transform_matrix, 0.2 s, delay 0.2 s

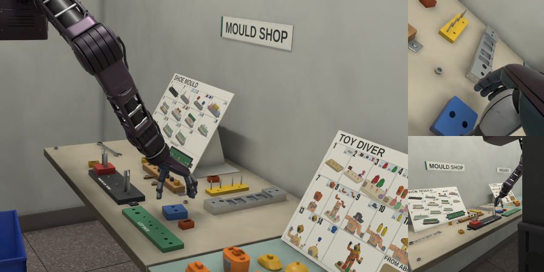R 362 -360 60, -1 1 -100, 99 -12 -1, 71, tips 13 -2 105, 17 81 106, 3 81 106, -10 81 102, -23 80 90. Base. Camera -243 -1570 594, 48 84 -27, 87 -48 4
matrix: 0.123 0.992 -0.007 0.362 0.992 -0.123 0.006 -0.360 0.005 -0.007 -1.000 0.060; gripper: 0.071; thumb: 0.013 -0.002 0.105; index: 0.017 0.081 0.106; middle: 0.003 0.081 0.106; ring: -0.010 0.081 0.102; little: -0.023 0.080 0.090
base: 0.000 0.000 0.000

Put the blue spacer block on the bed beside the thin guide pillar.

matrix: 0.130 0.992 -0.007 0.363 0.992 -0.130 0.002 -0.362 0.001 -0.007 -1.000 0.058; ring: -0.010 0.082 0.102; little: -0.024 0.082 0.089
